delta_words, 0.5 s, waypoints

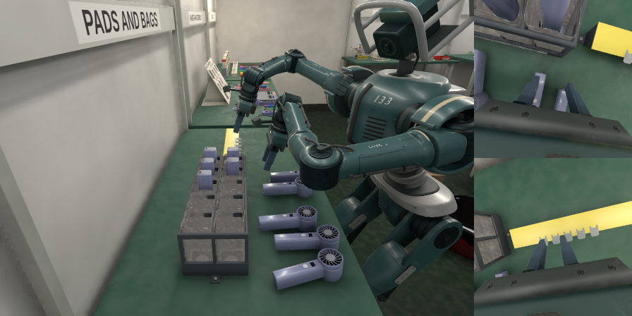R -10 397 1051, -33 94 0, 2 0 100, 28. L 90 442 841, -31 95 0, 1 0 100, 52. Base. Camera 1351, -1 45 89, 100 2 0

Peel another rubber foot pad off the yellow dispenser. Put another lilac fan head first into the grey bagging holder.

R right 7 down 53 away 109 tipaway 0 L right 35 down 14 away 44 tipright 35 B500500500
